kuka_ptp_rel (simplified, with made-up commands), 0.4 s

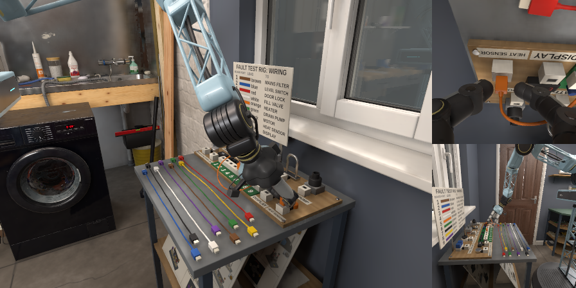R joints -7 67 -38 109 -51 -46 -37, 766 -238 60, 58 1 -82, -3 100 -1, 26, tips 0 -26 176, 30 125 157, 0 23 178, -30 124 157. Torso joints 648. Base. Camera 354 -707 447, 40 84 -36, 90 -44 -2

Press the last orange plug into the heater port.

PTP_REL {A1 0.04, A2 0.04, A3 -0.01, A4 -0.06, A5 -0.04, A6 -0.02, A7 0.04}
GRIP(18.1)
SET_thumb({thumb_x 0.0, thumb_y 4.4, thumb_z 0.1})
SET_middle({middle_x 0.0, middle_y -4.8, middle_z 0.1})
